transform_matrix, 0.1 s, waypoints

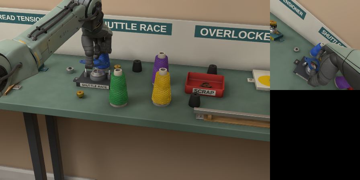R 622 75 70, 0 1 -100, 93 37 0, 28, tips 22 24 129, 22 90 131, 8 53 81, -13 50 72. Camera -157 -557 546, 74 45 -50, 53 -85 1
matrix: -0.368 0.930 0.000 0.622 0.930 0.368 0.007 0.075 0.007 0.002 -1.000 0.070; gripper: 0.028; thumb: 0.022 0.024 0.129; index: 0.022 0.090 0.131; middle: 0.008 0.053 0.081; ring: -0.013 0.050 0.072

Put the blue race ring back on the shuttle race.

matrix: -0.365 0.931 0.004 0.625 0.931 0.365 0.002 0.065 0.001 0.005 -1.000 0.060; gripper: 0.014; thumb: 0.022 0.035 0.126; index: 0.024 0.078 0.127; middle: 0.008 0.053 0.080
